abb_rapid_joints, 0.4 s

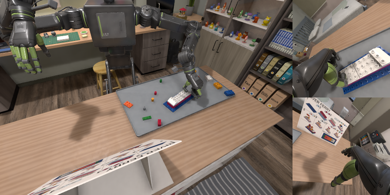R joints 89 57 -56 111 -108 98 -133, 486 -261 1115, 0 0 -100, 100 0 0, 96, tips 15 -12 123, 21 106 124, 4 106 125, -13 107 122, -28 104 102. L joints 55 72 -69 105 41 -66 73, 495 412 842, 0 -1 -100, -87 -50 0, 30, tips 16 -16 108, 16 -79 108, 6 -44 74, -10 -40 64, -22 -39 58. Torso joints 390. Base. Camera 1009 51 1390, -69 13 -71, 17 99 1
T_ROB_R: MoveAbsJ [89.1,56.6,-55.9,110.6,-108.2,97.8,-133.3], vmax, fine, tool0;
T_ROB_R: g_MoveTo 96.0;
T_ROB_R: Set_thumb [15.0,-12.0,123.1];
T_ROB_R: Set_index [21.1,105.6,124.2];
T_ROB_R: Set_middle [4.0,106.3,125.3];
T_ROB_R: Set_ring [-12.5,106.7,121.6];
T_ROB_R: Set_little [-28.1,104.3,102.2];
T_ROB_L: MoveAbsJ [55.3,71.6,-68.7,105.3,41.3,-66.4,72.9], vmax, fine, tool0;
T_ROB_L: g_MoveTo 30.2;
T_ROB_L: Set_thumb [16.2,-15.8,107.5];
T_ROB_L: Set_index [16.2,-78.5,107.8];
T_ROB_L: Set_middle [6.4,-43.6,73.8];
T_ROB_L: Set_ring [-9.6,-40.4,63.5];
T_ROB_L: Set_little [-21.6,-38.9,57.8];
Set_torso [390.4];
Set_base [0.0,0.0,0.0];

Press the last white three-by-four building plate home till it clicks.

T_ROB_R: MoveAbsJ [88.9,56.5,-56.1,110.5,-108.5,97.6,-133.3], vmax, fine, tool0;
T_ROB_L: MoveAbsJ [54.2,70.7,-71.0,104.0,38.6,-64.1,74.9], vmax, fine, tool0;
T_ROB_L: Set_thumb [15.9,-15.5,107.7];
T_ROB_L: Set_index [15.8,-78.0,107.8];
T_ROB_L: Set_middle [6.4,-43.9,73.3];
T_ROB_L: Set_ring [-9.6,-40.4,64.9];
T_ROB_L: Set_little [-20.6,-38.9,59.5];
Set_torso [391.7];
Set_base [-0.1,0.0,0.0];
